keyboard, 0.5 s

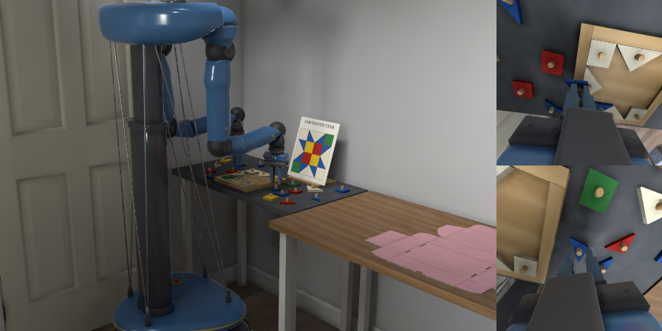R 122 765 2579, 0 100 0, 94 0 -34, 26. L -52 739 2796, 0 100 1, 62 1 -79, 11. Base. Camera 810, 0 26 97, 100 0 0

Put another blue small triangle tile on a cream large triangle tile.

L> d41 f19 s18 e1 x11
